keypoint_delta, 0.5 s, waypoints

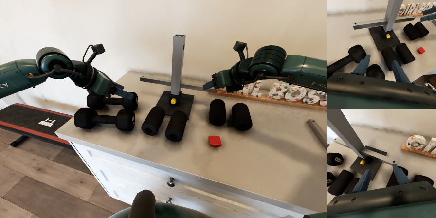R 196 263 458, -23 68 69, 94 -1 33, 62. L -140 263 409, 56 69 47, 65 0 -76, 62. Base. Head -7 40. Camera 442, 0 64 77, 100 0 0

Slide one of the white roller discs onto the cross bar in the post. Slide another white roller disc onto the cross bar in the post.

R501500500500500500500500500 L501500500500500500500500500 B482446355 E500500
